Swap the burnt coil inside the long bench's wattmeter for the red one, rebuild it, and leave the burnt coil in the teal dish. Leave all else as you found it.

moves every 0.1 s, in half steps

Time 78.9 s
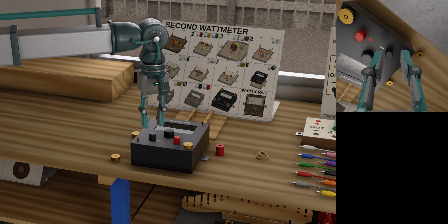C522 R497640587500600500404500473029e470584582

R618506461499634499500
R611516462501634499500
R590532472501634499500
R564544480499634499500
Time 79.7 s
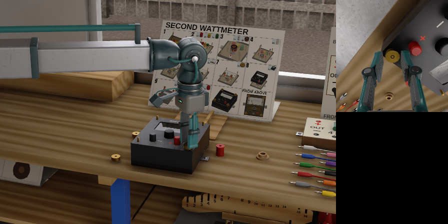C522 R518650580500600500459500591030e493593576

hold
hold
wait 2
R500502500500500500484
hold
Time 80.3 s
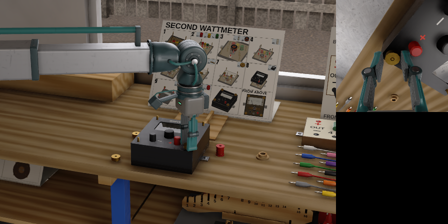C522 R518651580500600500463500593030e493594576

hold
R500500500
hold
hold
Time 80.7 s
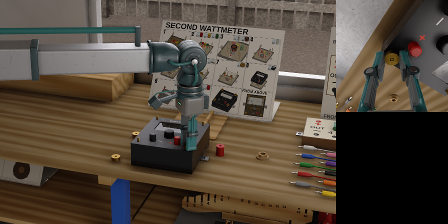C522 R517652580500600500463500593024e493594576

hold
hold
R501500499500472500500
R501500499500424500500
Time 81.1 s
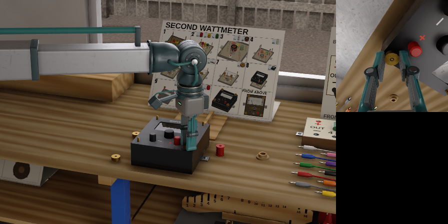C522 R517652580500600500461500592024e493594576

R501500499500380500500
R501500499500354500500
R501500499500346500500
R501500499500342500500
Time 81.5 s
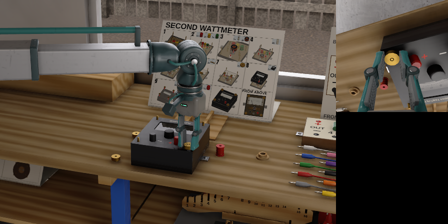C522 R517652580500600500415500552024e493594576

R501500499500342500500
R501500499500342500500
R501500499500342500500
R501500499500342500500
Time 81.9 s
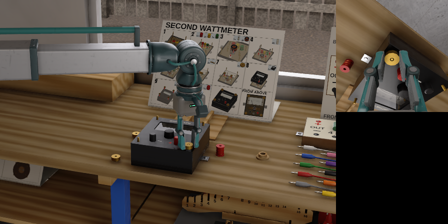C522 R517652580500600500410500456024e493594576

R501500499499342501500
R501500499499342501500
R501500499499342501500
R501500499499342501500
